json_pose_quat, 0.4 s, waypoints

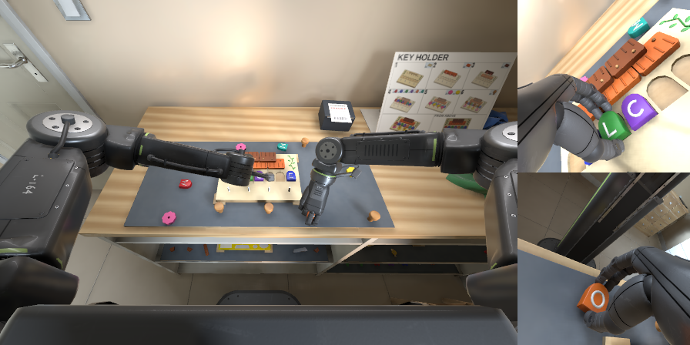R 367 -160 24, 0 0 -100, -92 39 0, 33, tips 13 17 104, 20 63 106, 6 63 105, -9 34 55, -18 33 49. L 501 36 38, 5 1 -100, -100 1 -5, 35, tips 13 -16 104, 21 -64 105, 5 -63 105, -9 -36 47, -18 -35 42. Base. Head 0 54. Camera 127 -1 565, 59 0 -81, 0 -100 0
{"right": {"position": [0.367, -0.160, 0.024], "rotation": [0.001, -0.552, 0.834, 0.000], "gripper": 0.033, "thumb": [0.013, 0.017, 0.104], "index": [0.020, 0.063, 0.106], "middle": [0.006, 0.063, 0.105], "ring": [-0.009, 0.034, 0.055], "little": [-0.018, 0.033, 0.049]}, "left": {"position": [0.501, 0.036, 0.038], "rotation": [0.021, -0.703, 0.711, -0.016], "gripper": 0.035, "thumb": [0.013, -0.016, 0.104], "index": [0.021, -0.064, 0.105], "middle": [0.005, -0.063, 0.105], "ring": [-0.009, -0.036, 0.047], "little": [-0.018, -0.035, 0.042]}, "base": [0.000, 0.000, 0.000], "head": [0.001, 0.941]}

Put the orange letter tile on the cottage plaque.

{"right": {"position": [0.367, -0.160, 0.049], "rotation": [0.001, -0.546, 0.838, 0.000], "gripper": 0.016, "thumb": [0.015, 0.040, 0.098], "index": [0.018, 0.050, 0.102], "middle": [0.005, 0.050, 0.101], "ring": [-0.009, 0.034, 0.052], "little": [-0.017, 0.033, 0.046]}, "left": {"position": [0.502, 0.036, 0.044], "rotation": [0.021, -0.702, 0.712, -0.016], "gripper": 0.049, "thumb": [0.012, -0.008, 0.104], "index": [0.020, -0.068, 0.105], "middle": [0.005, -0.072, 0.105], "ring": [-0.009, -0.035, 0.051], "little": [-0.018, -0.033, 0.046]}}
